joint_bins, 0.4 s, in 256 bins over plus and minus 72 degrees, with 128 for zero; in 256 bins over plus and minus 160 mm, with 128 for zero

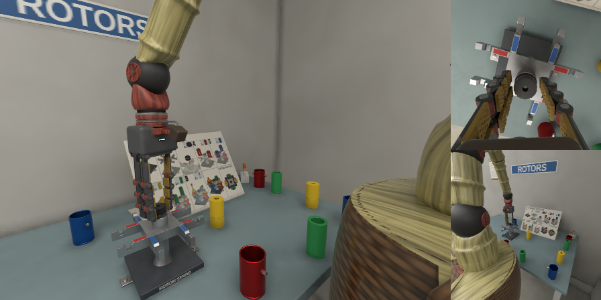R joints -44 16 31 98 1 34 10, 407 373 148, 0 1 -100, 55 -84 -1, 42. Torso joints 280. Base. Camera -45 396 349, 91 -38 -18, -39 -92 -2

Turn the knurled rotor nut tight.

128 128 128 127 127 129 46 81 128 128 128 128
